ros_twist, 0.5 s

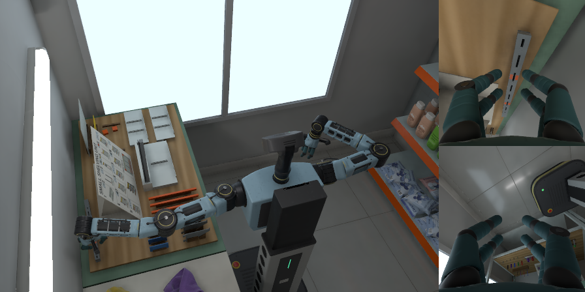R 356 -312 43, 6 12 -99, -87 50 0, 30, tips 19 -23 131, 19 24 131, -19 23 131, -19 -24 131. L 118 804 74, 28 0 -96, -22 97 -6, 31, tips 19 24 131, 19 -23 131, -19 -24 131, -19 24 131. Base. Camera -866 581 1611, 65 -22 -73, -29 -96 2

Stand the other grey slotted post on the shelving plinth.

right_twist: {linear: {x: 0.001, y: 0.000, z: 0.000}, angular: {x: 0.00, y: 0.00, z: 0.00}}
right_gripper: {position: 0.031}
right_thumb: {thumb_x: 0.000, thumb_y: 0.000, thumb_z: 0.000}
right_index: {index_x: 0.000, index_y: 0.000, index_z: 0.000}
right_middle: {middle_x: 0.000, middle_y: 0.000, middle_z: 0.000}
right_ring: {ring_x: 0.000, ring_y: 0.000, ring_z: 0.000}
left_twist: {linear: {x: 0.003, y: 0.009, z: -0.002}, angular: {x: 0.07, y: 0.03, z: -0.19}}
left_gripper: {position: 0.031}
left_thumb: {thumb_x: 0.000, thumb_y: 0.000, thumb_z: 0.000}
left_index: {index_x: 0.000, index_y: 0.000, index_z: 0.000}
left_middle: {middle_x: 0.000, middle_y: 0.000, middle_z: 0.000}
left_ring: {ring_x: 0.000, ring_y: 0.000, ring_z: 0.000}
cmd_vel: {linear: {x: 0.000, y: 0.000}, angular: {z: 0.000}}
